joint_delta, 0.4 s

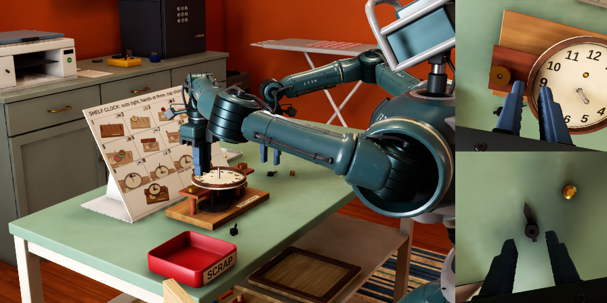R joints 111 46 -120 87 -75 77 -45, 517 -285 50, 0 0 -100, -99 16 0, 33. L joints 106 15 -101 68 106 -90 43, 545 67 125, 0 0 -100, -15 -99 0, 17. Torso joints 256. Base. Camera -147 1251 604, 44 -84 -30, -89 -46 0

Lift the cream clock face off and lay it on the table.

R500500500499500500500500 L488506497513490514504500 B500500500
